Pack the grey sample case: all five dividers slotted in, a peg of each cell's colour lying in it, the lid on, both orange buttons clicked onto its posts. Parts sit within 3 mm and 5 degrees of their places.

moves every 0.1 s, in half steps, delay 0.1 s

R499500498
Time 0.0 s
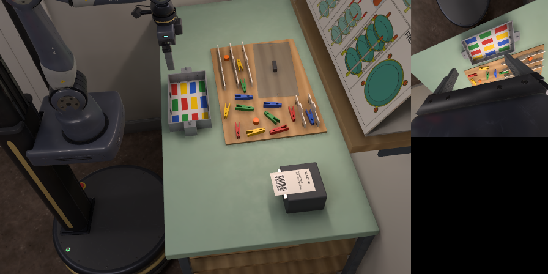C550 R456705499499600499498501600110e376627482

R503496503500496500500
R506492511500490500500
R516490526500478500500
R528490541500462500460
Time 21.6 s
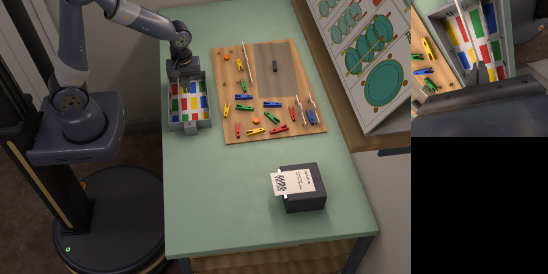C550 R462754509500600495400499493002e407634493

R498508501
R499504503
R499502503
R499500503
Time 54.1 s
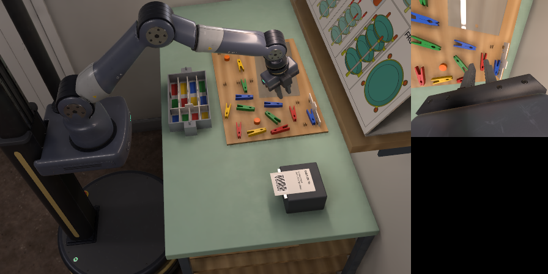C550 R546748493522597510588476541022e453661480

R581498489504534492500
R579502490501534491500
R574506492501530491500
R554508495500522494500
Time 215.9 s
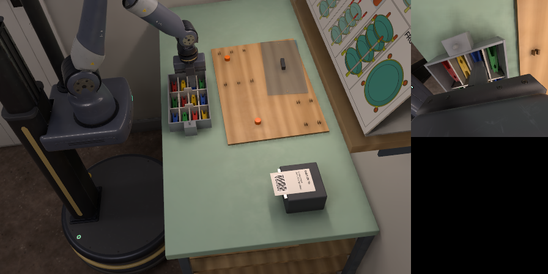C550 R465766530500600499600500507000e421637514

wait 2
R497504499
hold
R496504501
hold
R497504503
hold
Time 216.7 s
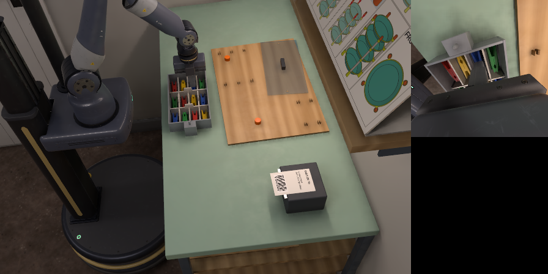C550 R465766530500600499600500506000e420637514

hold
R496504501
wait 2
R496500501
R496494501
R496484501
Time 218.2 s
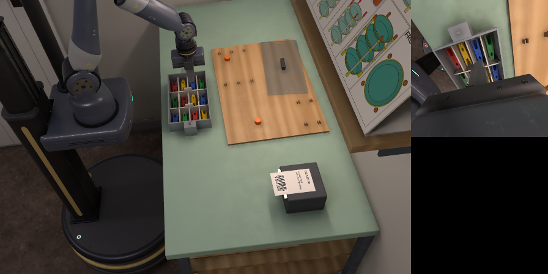C550 R465756526500600499600500507000e413633510

hold
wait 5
R496492501
R491490503
R476500511
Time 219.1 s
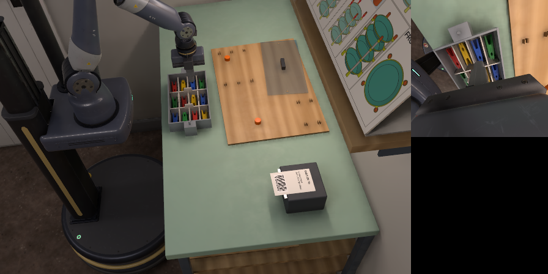C550 R465756526500600499600500506000e412633510

R465514515
R462522518
R467526514
R480532509
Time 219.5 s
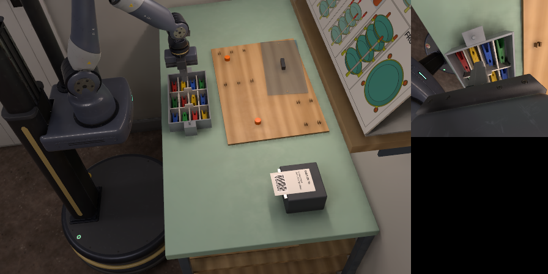C550 R458759530500600499600500507000e410633511

R492534503
R497528499
R499516498
R499510498
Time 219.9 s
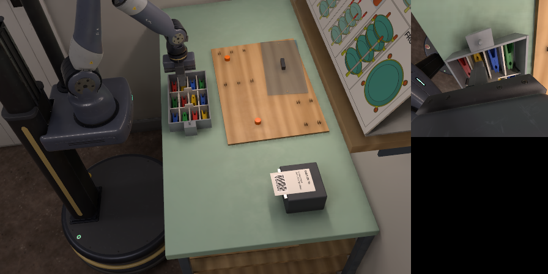C550 R456765530500600499600500507000e414635514

R500508500
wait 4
R499504498
hold
R499504496
hold
R500504494500498500500
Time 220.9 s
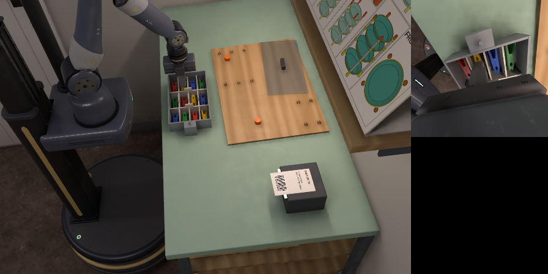C550 R456766530500600499600500507000e416635514

R499504492
R499504492
hold
hold
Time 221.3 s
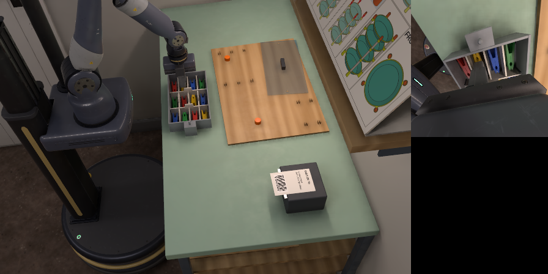C550 R456766530500600500600500507000e416635514

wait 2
R498500494
R498494494
R499484496
R501474497
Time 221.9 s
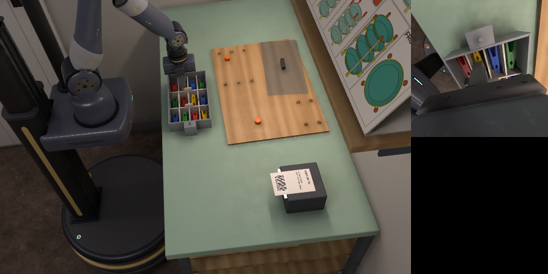C550 R456766529500600499600500507000e415635513

R500464489
R501460480
R501470480
R501482485
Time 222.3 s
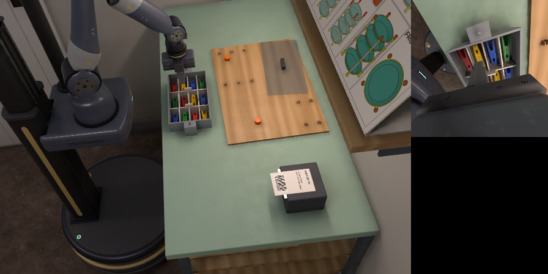C550 R456759527500600499600500507000e409632510

R500490489
hold
hold
hold
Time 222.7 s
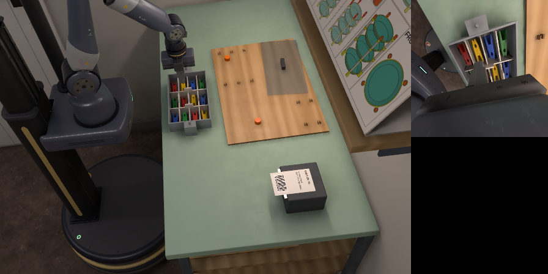C550 R456756525500600499600500507000e407631508

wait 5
R511494502
R526488507
R554486514501502497500
R580488520501504497524
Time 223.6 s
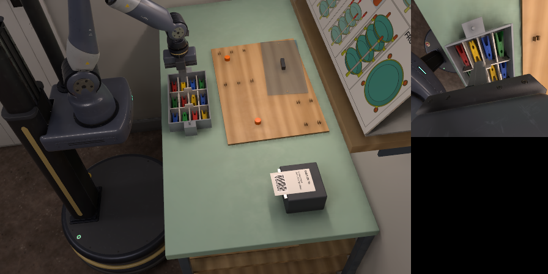C550 R459755526500600499600500507000e408631509

R596492524501502497500
R601496527500502496500
R603498526500502496500
R601498527500502496500
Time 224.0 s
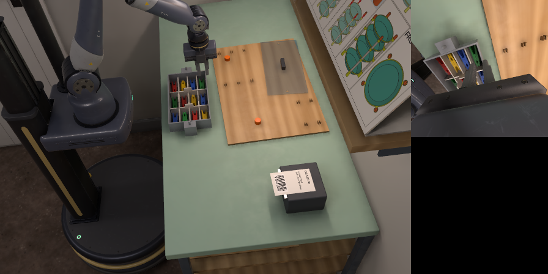C550 R479753531502600500600498505022e419636512

R604498528500504496500
R603498526500504494500
R601498527502502493500
R603498526502502495500
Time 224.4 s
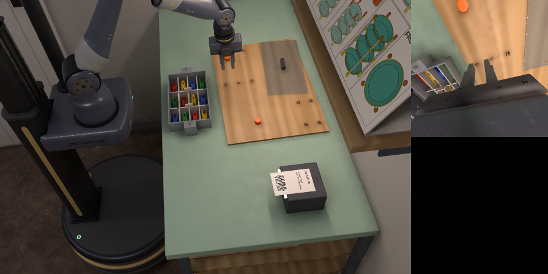C550 R502753537505600499600495503024e433645516

R603498526500502496500
R601498527500502494500
R600498527502502493500
R600500527502502495500
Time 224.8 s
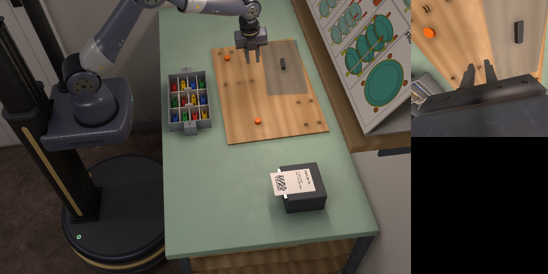C550 R522753543507600500600493501024e447659520

R594502525500502496500
R587504521500502496500
R563508515500502496500
R537512508
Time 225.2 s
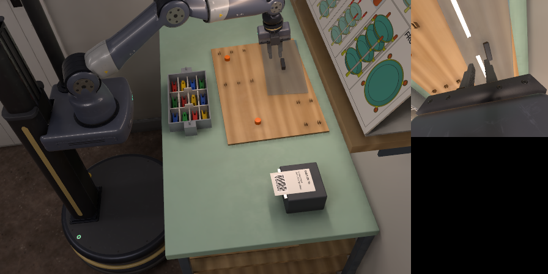C550 R545754549510599500599490500024e460681524

R517506505
R505500502501500497500
R500498500
hold
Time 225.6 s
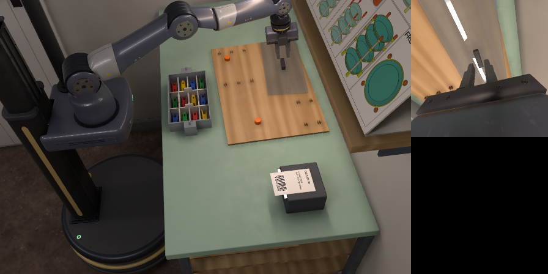C550 R551756550511599500599489499024e463691525

hold
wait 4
R499506498499500498500
R502518499499500496500
R502532499
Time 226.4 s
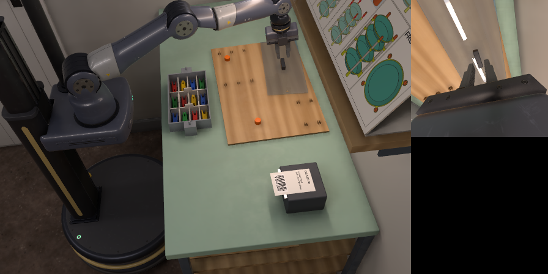C550 R551757550512599500599488499024e463690525

R501538497501500497500
R499534498
R497520499
R497510499
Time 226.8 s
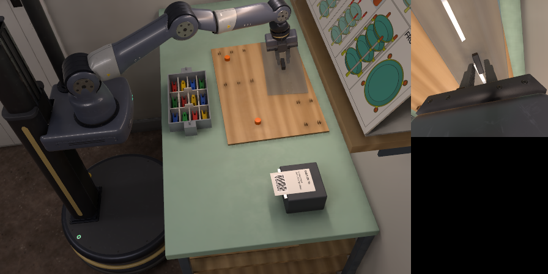C550 R552764550514599500599486499024e464692525

hold
hold
R499498498500500500496
hold
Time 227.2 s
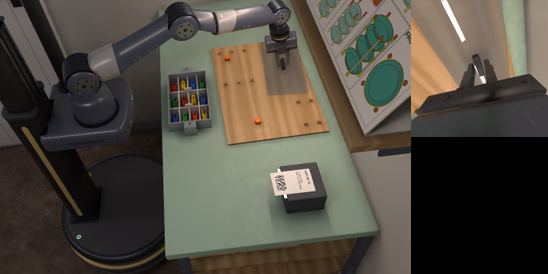C550 R551766551514599500599486499024e464692525

R497498499500500500496
R497498499500500500496
R497498499500500500496
R497498499500500500496
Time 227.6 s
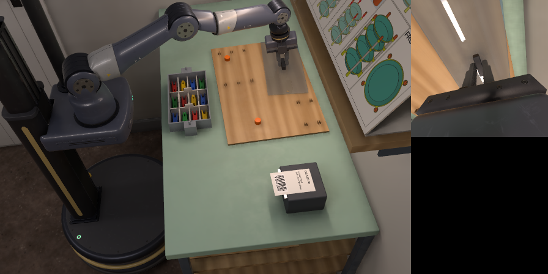C550 R552766551514599500599486499016e464692526

hold
R499498498500500500496
hold
hold
R499482498
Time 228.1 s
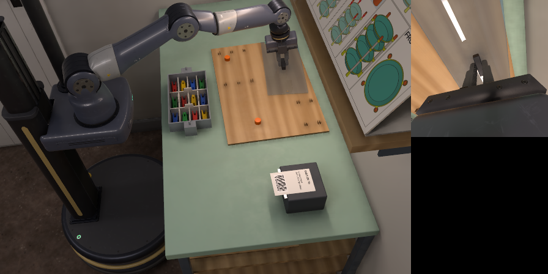C550 R551766551513599500599487499015e464693526

R497464499
R495432498501500497506
R486416492500498500506
R463426481
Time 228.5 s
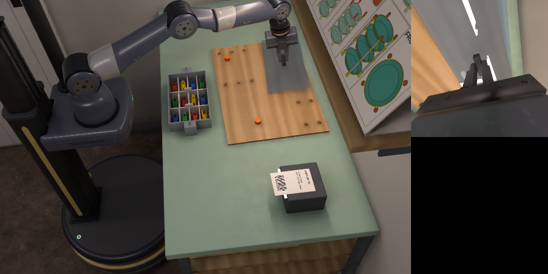C550 R551759551514599500599486499014e463689525

R438452470
R420468461501498504500
R407482455500498506500
R399492452500498506500
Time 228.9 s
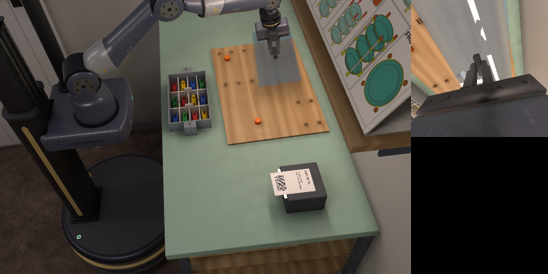C550 R540747545513599500599487501014e453668521

R395496451500498504500
R397500451500498504500
R397502453498496507500
R399502452
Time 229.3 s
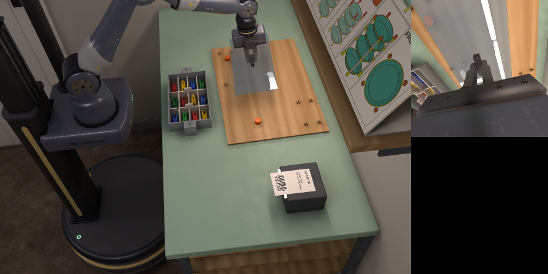C550 R518747535510599501599490502014e439650515

R399502452500498504500
R399502452500498506500
R399502452500498506500
R397500453500498504500
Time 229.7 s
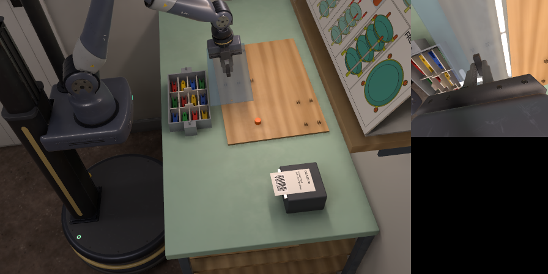C550 R496748525506600501600494505014e425639509

R400500454500498504500
R402504453498496505500
R407508455498498505500
R423510464500498504500
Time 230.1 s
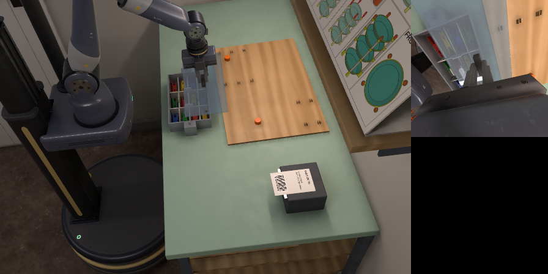C550 R474748515503600500600497507014e411632504

R451512476
R474508488
R492504495
R497500499501500502500
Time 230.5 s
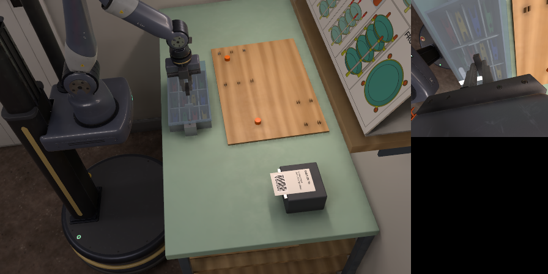C550 R462751509501600500600499508014e404630502

R499498498
hold
hold
hold
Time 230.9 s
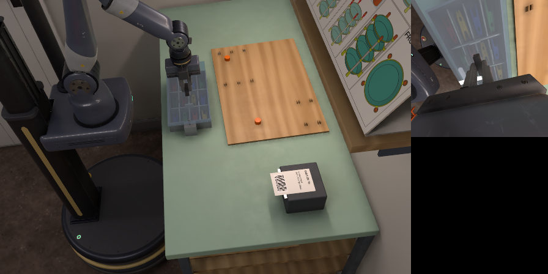C550 R462751509500600500600499508014e404630502

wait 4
R500500500500500500490
R499502503
R500504504499502498500
R499508503
R500510500500500500500
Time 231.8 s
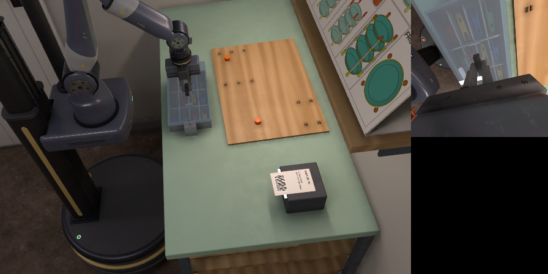C550 R462752509501600500600499507013e405630503

R499508498
R499508498
R499510498
R500508500
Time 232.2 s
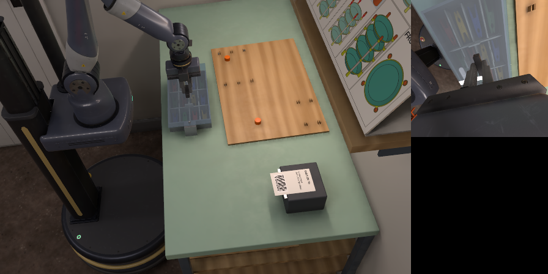C550 R462754510501600500600499507013e407631503

R500508500
R499506498
hold
hold
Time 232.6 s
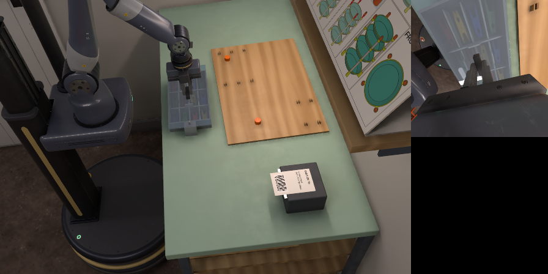C550 R462756510501600500600499507013e409631503

R499498498500500500500
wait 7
R500500500500500500511
hold
hold
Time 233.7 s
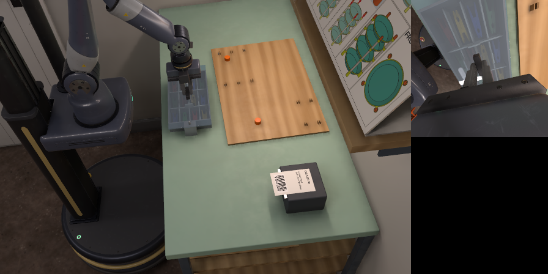C550 R462756510501600500600499507018e409631503

hold
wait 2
R497488499
R501474502499496498500
R508456516501486497500
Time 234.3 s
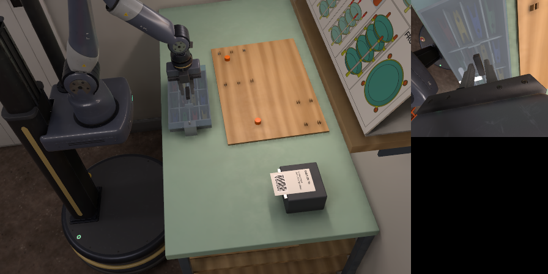C550 R462755510500600500600500507024e408631503

R519446534500474500509
R529452549500462500500
R536466557500454500500
R538478563501450502500
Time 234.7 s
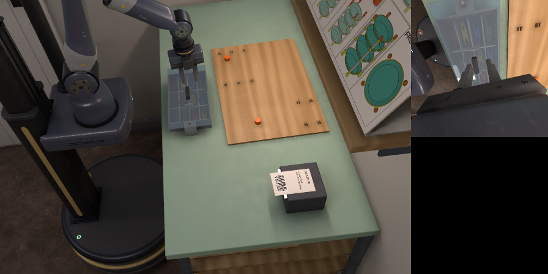C550 R466745517502600500597498525033e403630504

R541486564500448500500
R541494564500448500500
R540496562500448500500
R539498565500448500500
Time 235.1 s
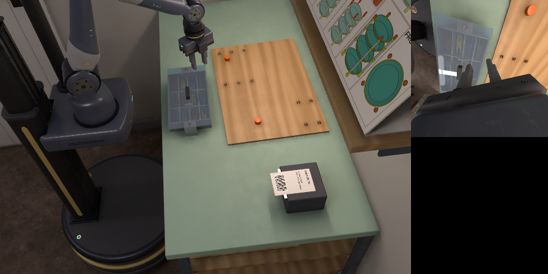C550 R475742530501600500580499560033e410632509

R539498565500448500500
R540500562500448500500
R540500562502450499500
R540504562502450499500
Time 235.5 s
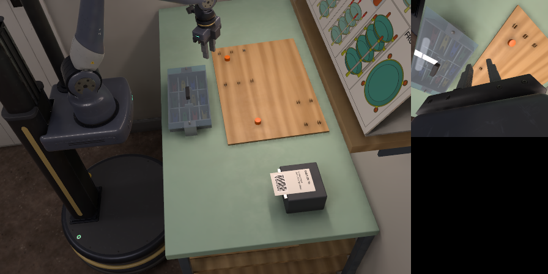C550 R484742545500600500550500586033e418637516

R538512563499450498500
R538528563499450498500
R536542557502452499500
R529560545502462499500
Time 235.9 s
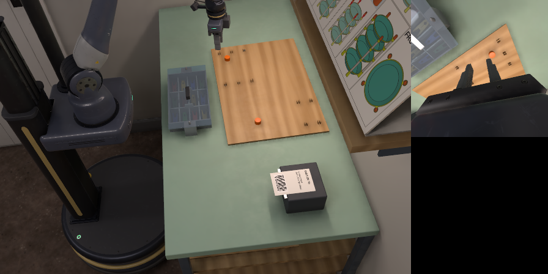C550 R493745559500600499514500599033e427644524

R519568529500476500500
R509554514499488498500
R503536503501496497500
R497516499
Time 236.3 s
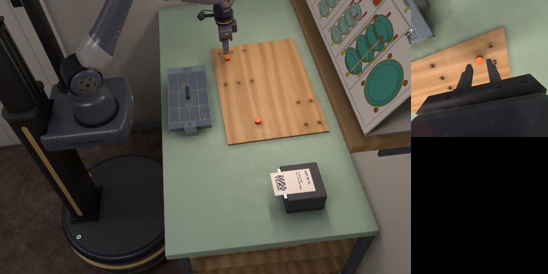C550 R498758566500600499493501600033e436653531

hold
hold
R499498498
hold
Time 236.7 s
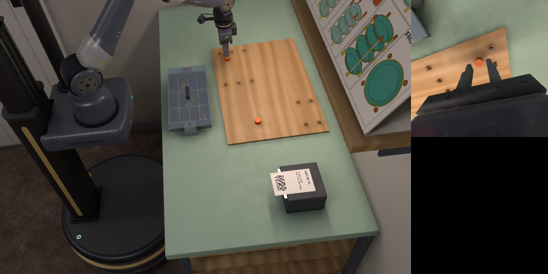C550 R497760566501600500493500600033e436653531

R503506497
R505514496501500502500
R505526496
R503532497
R501526497
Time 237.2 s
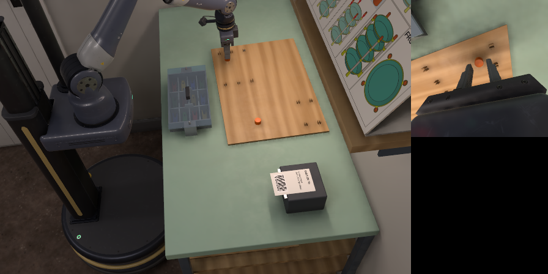C550 R499764566500600500493500600033e438656532

R499516498
R497508497
R497502497
hold
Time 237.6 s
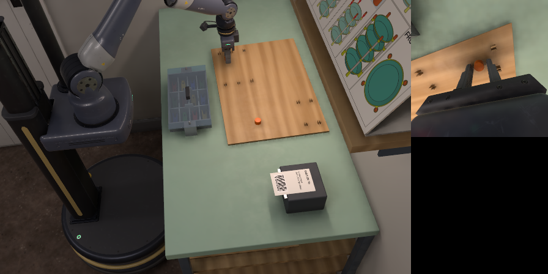C550 R499768566500600500493500600033e440658533

R499498498500500500467
hold
hold
hold
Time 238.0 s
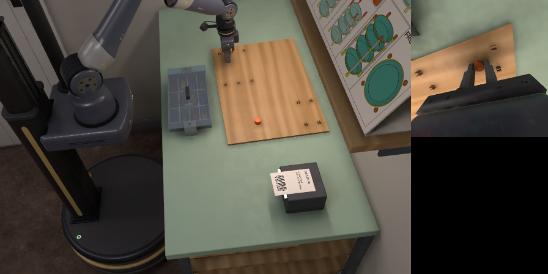C550 R499768566500600500493500600022e440658533

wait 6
R497496499
hold
hold
hold
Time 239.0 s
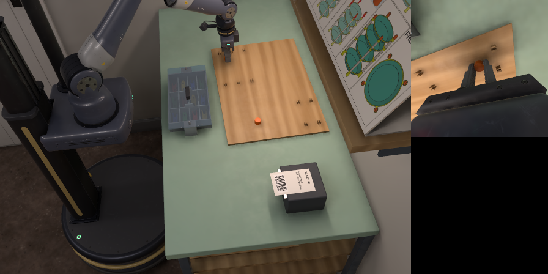C550 R499768566500600500493500600021e440658533

R499486496
R497470497
R495444498
R489428493
R462434478
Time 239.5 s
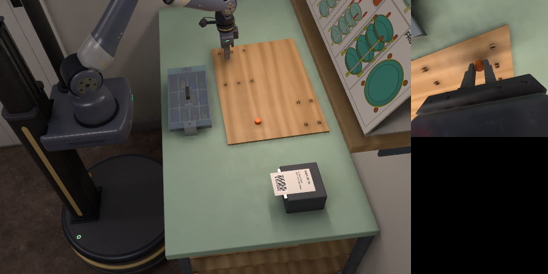C550 R498762566500600500493500600021e438655531

R432454461
R417472454
R411488450
R414496451
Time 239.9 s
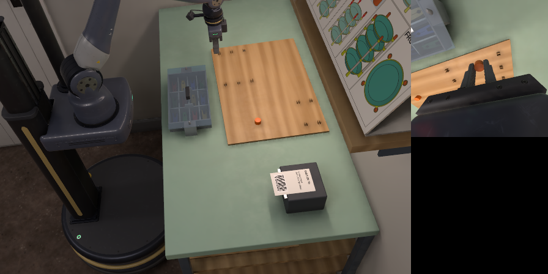C550 R486751559500600500493500600021e426643525

R414498451
R416500452
R425502457
R446504469
